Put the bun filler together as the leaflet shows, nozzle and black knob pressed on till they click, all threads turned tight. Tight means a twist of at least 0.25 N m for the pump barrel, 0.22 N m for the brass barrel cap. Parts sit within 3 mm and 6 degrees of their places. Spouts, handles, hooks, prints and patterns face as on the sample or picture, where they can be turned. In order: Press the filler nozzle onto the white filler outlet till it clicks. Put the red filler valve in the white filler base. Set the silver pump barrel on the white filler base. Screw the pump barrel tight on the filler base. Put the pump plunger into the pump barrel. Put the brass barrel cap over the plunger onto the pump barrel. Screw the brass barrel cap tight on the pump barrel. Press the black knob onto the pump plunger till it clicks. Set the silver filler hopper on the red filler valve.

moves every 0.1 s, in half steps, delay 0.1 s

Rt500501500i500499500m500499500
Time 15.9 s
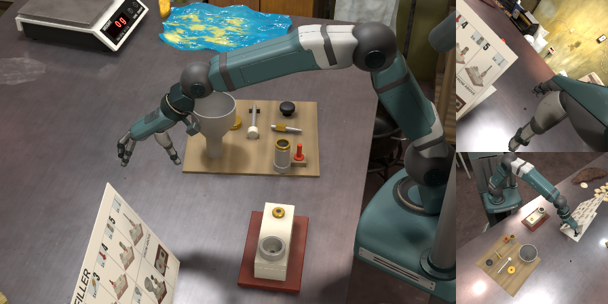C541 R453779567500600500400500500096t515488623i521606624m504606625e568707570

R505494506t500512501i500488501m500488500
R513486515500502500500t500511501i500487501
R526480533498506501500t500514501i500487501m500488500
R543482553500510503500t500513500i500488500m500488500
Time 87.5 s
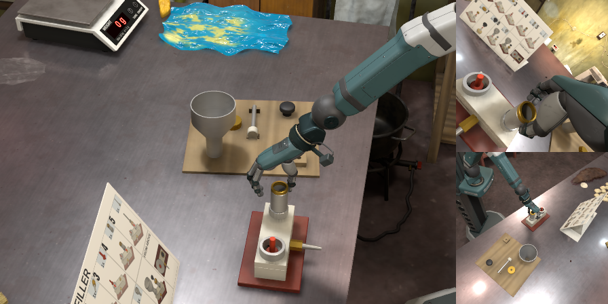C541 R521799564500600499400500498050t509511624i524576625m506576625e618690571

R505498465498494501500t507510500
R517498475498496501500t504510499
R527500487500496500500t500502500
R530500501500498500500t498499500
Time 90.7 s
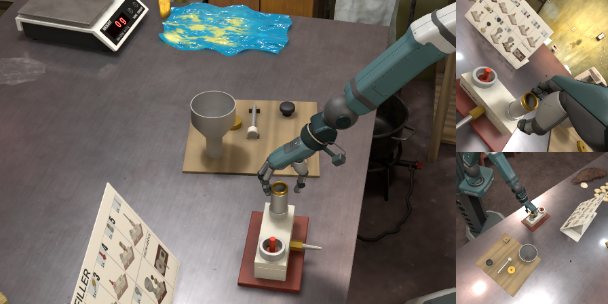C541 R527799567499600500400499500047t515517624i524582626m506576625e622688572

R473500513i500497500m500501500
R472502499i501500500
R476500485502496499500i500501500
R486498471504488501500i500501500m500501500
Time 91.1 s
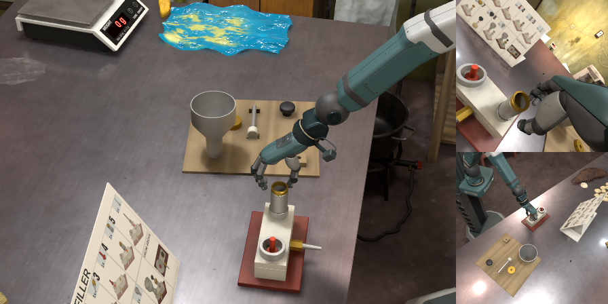C541 R523799570500600500400500501043t515517624i524575625m506575625e619689572

R495500461506482500500
R501500453509480501500
R504500450509478501500
R507500453507480502500t507508500
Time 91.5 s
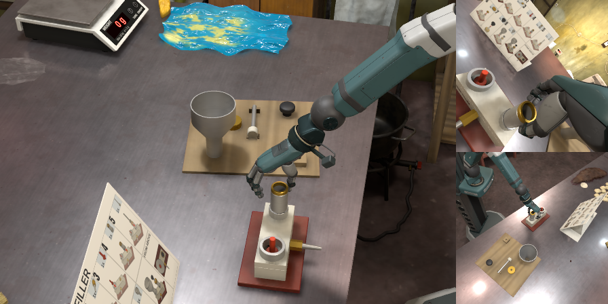C541 R521799563500600505401500490050t509511624i524576625m506576625e617690570

R513500464507482502500t506511500
R523500475507484502500t504510500
R532500489508486504500t501502500
R531498504508488504500t499498500
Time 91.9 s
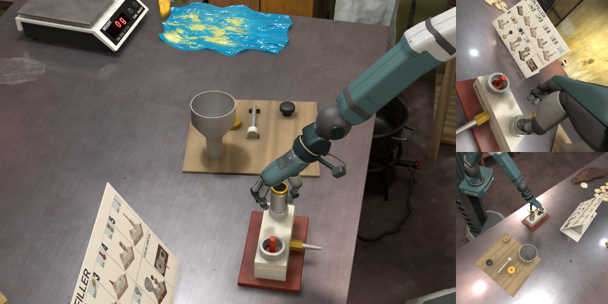C541 R524799556498599510403500476042t517519624i524576625m506576625e619689568

R523500520509492501500t498497500
R508500531509496501500
R498502537507496502500
R491502543509498501500
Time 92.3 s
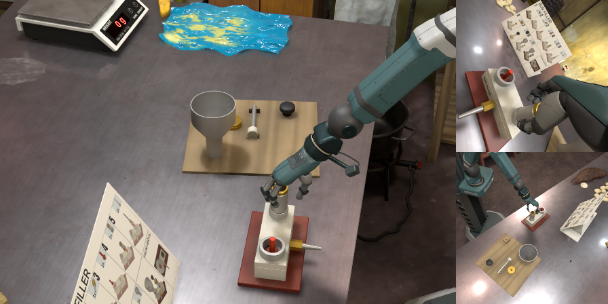C541 R529799559494599516405500470045t516518624i524576625m507579625e623687569

R486502547509498501500m499494500
R486502545509498501500m500492499
R481502536508496504500i499494500
R473502520508492504500i499493500m500499500
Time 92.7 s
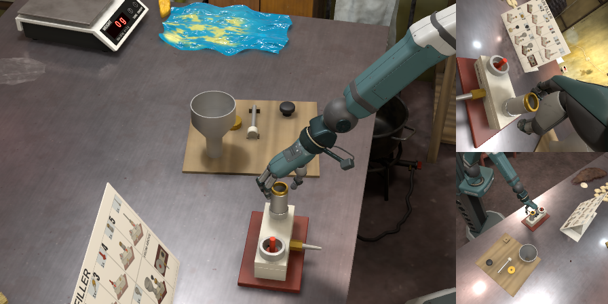C541 R526799567492597522405500467046t515518624i525581626m506576625e621688571

R477500499510488503500i499497500m500502500
R495500480510486503500i500500499
R511500471508484504500i500501500
R518500466508482506500
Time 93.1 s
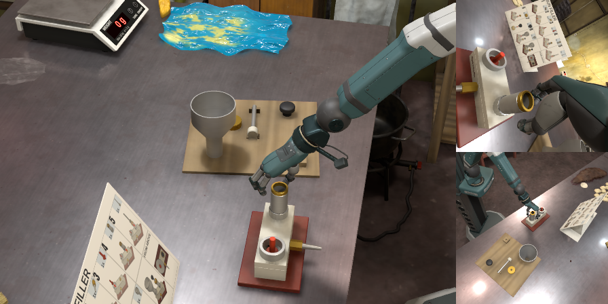C541 R522799568488595528408500460043t515517624i523575625m506576625e619689571

R516500471508484504500
hold
R503500495
hold
